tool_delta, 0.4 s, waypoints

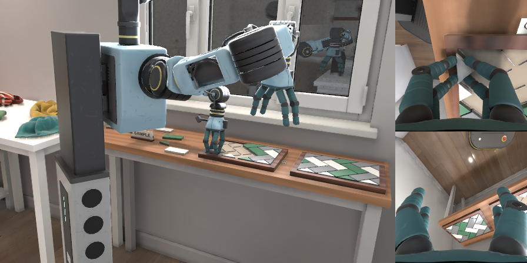R 220 231 968, 0 100 0, -53 0 85, 112, tips 19 -66 131, 19 66 131, -19 66 131, -19 -66 131. L 77 470 1348, -6 99 -13, 46 14 88, 9, tips 18 12 130, 19 -13 130, -19 -12 131, -19 12 131. Base. Camera 506, 1 28 96, 100 -3 0

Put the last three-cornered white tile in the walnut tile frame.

Rt500500500i500500500m500500500r500500500 L501501504500500500491t499494498i500511495m500514494r500486494 B500500500
